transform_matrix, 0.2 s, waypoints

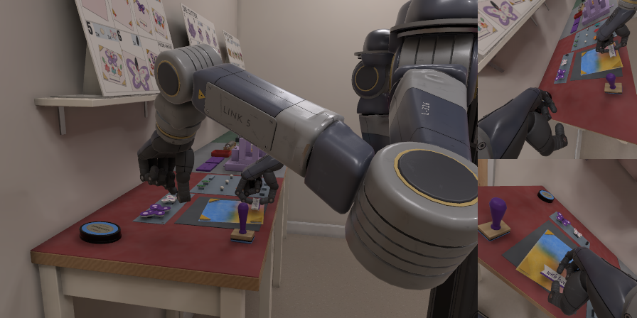R 372 -68 839, 1 0 -100, 99 11 1, 7, tips 18 31 107, 18 61 108, 7 45 63, -10 43 56, -22 42 51. L 467 234 948, 0 0 -100, -65 76 0, 12, tips 18 -28 107, 17 -67 108, 6 -43 74, -10 -40 66, -22 -39 59. Base. Camera 255 761 1144, 19 -96 -22, -98 -20 1
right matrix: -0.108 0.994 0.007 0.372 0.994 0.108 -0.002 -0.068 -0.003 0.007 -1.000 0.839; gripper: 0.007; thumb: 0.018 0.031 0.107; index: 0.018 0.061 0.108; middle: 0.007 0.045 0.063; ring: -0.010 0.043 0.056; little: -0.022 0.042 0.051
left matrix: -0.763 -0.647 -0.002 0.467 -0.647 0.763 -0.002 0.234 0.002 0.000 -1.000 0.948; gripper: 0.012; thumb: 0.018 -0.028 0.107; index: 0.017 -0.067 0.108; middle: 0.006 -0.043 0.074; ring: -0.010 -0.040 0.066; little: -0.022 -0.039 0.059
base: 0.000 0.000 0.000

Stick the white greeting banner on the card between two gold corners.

right matrix: -0.109 0.994 0.006 0.372 0.994 0.109 -0.002 -0.068 -0.003 0.006 -1.000 0.837; gripper: 0.000; thumb: 0.018 0.033 0.105; index: 0.019 0.056 0.106
left matrix: -0.763 -0.647 -0.001 0.467 -0.647 0.763 -0.002 0.234 0.002 -0.001 -1.000 0.948
